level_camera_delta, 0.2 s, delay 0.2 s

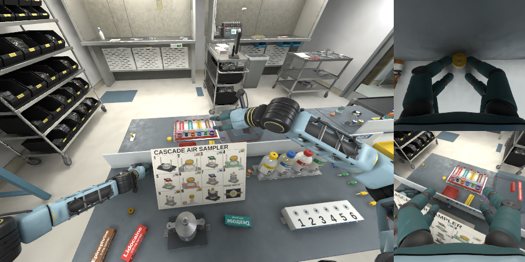R 110 318 418, -41 58 70, 86 -1 51, 83, tips 19 -50 131, 19 49 131, -19 49 131, -19 -49 131. L -307 667 418, -3 67 74, -100 0 -4, 24, tips 18 20 131, 19 -20 131, -19 -19 131, -19 19 131. Base. Camera 699, 0 68 74, 100 0 0

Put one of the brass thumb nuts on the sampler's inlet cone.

R500500500500500500499t500500500i500500500m500500500r500500500 L500501500500500500502t500502500i500500500m500508500r500492500 B500500500
